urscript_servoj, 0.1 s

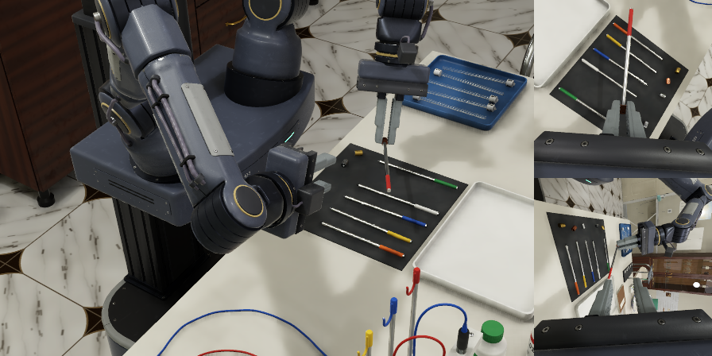R joints 12 29 -25 81 51 105 141, 460 -264 185, -1 94 -35, 0 35 94, 30. L joints 11 36 51 107 -39 44 -1, 429 -22 87, 13 -43 -89, -86 -50 11, 9. Torso joints 398. Camera 938 -1022 896, -47 62 -62, 82 57 -5
servoj([0.2049, 0.5112, -0.4305, 1.4061, 0.8852, 1.8260, 2.4669]) # right
rq_move(185) # right
servoj([0.2007, 0.6295, 0.8870, 1.8708, -0.6826, 0.7752, -0.0211]) # left
rq_move(234) # left
set_torso([0.398])

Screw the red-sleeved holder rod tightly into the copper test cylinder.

servoj([0.0584, 0.5766, 0.7855, 1.9119, -0.7117, 0.7605, 0.2365]) # left
rq_move(255) # left
